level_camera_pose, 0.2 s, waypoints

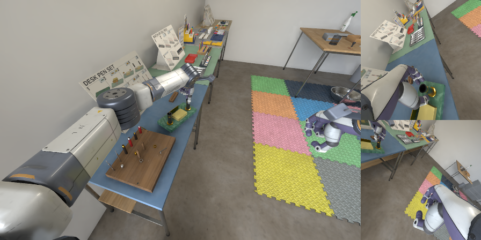R 380 341 266, -1 100 0, 20 0 98, 11, tips 18 28 107, 18 66 108, 6 43 74, -10 40 66, -21 39 59. L 47 476 669, 0 100 -1, 2 -1 -100, 36, tips 15 -21 125, 24 -73 125, 6 -72 125, -10 -41 66, -22 -39 60. Head 12 44. Camera 1352, 0 69 72, 100 0 0
R595585317499600500520500598011t500500500i500500500m500500500r500500500l500500500 L512619417500600499502499400036t500500500i500500500m500500500r500500500l500500500 E500500

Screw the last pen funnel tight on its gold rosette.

R595585317499600500520500598012l501500499 L512623417500600499502499400037l500499500 E501500
